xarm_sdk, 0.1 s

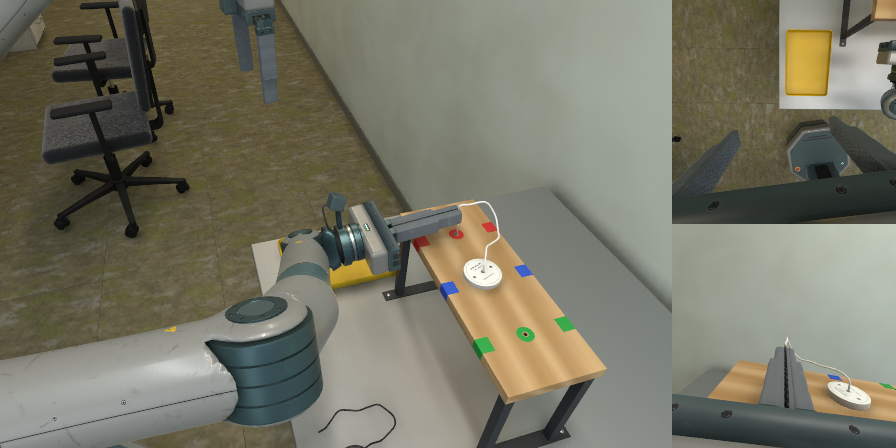R 890 -110 264, 98 -16 9, -16 -99 3, 2. L 669 216 416, 0 0 -100, 0 -100 0, 128. Camera 450 -596 807, 31 68 -67, 91 -42 -1
right.set_servo_cartesian([889.6, -109.8, 263.9, 20.9, -84.4, 149.8])
right.set_gripper_position(12)
left.set_servo_cartesian([668.6, 215.8, 416.3, -180.0, 0.1, 0.1])
left.set_gripper_position(850)

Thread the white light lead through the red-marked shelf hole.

right.set_servo_cartesian([891.2, -110.7, 250.5, 35.4, -88.4, 135.7])
right.set_gripper_position(0)
left.set_servo_cartesian([668.6, 216.0, 416.4, -180.0, 0.1, 0.1])
